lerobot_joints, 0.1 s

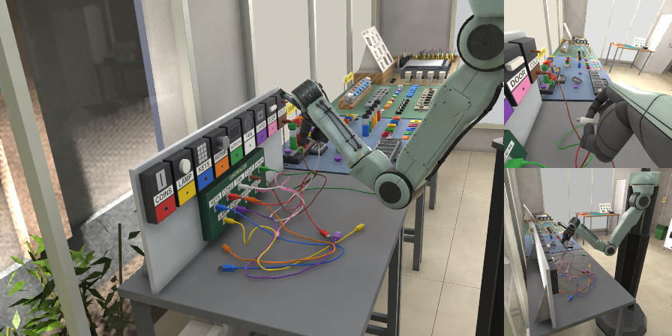R joints 60 22 111 -42 -107 83, 243 -559 1054, 17 -40 -90, -92 -39 1, 0, tips 20 42 127, 25 67 130, 8 54 75, -14 51 67. Torso joints 693. Base. Camera 825 768 1550, -26 -89 -36, -95 31 -8
{"j1.pos": 60.2, "j2.pos": 22.1, "j3.pos": 111.0, "j4.pos": -42.1, "j5.pos": -106.7, "j6.pos": 83.2, "grip.pos": 0, "thumb_x.pos": 20.0, "thumb_y.pos": 42.0, "thumb_z.pos": 127.0, "index_x.pos": 25.4, "index_y.pos": 67.4, "index_z.pos": 130.4, "middle_x.pos": 8.4, "middle_y.pos": 54.2, "middle_z.pos": 75.2, "ring_x.pos": -13.6, "ring_y.pos": 51.4, "ring_z.pos": 66.9, "t1.pos": 693.5, "forward.pos": 0.0, "left.pos": 0.0, "turn_left.pos": 0.0}

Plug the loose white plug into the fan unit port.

{"j1.pos": 56.9, "j2.pos": 22.7, "j3.pos": 112.5, "j4.pos": -39.0, "j5.pos": -105.7, "j6.pos": 79.0, "grip.pos": 0, "thumb_x.pos": 24.8, "thumb_y.pos": 61.1, "thumb_z.pos": 117.5, "index_x.pos": 28.7, "index_y.pos": 47.9, "index_z.pos": 117.8, "middle_x.pos": 8.4, "middle_y.pos": 53.8, "middle_z.pos": 75.5, "ring_x.pos": -13.5, "ring_y.pos": 51.4, "ring_z.pos": 66.8, "t1.pos": 693.4, "forward.pos": 0.3, "left.pos": 0.0, "turn_left.pos": 0.0}
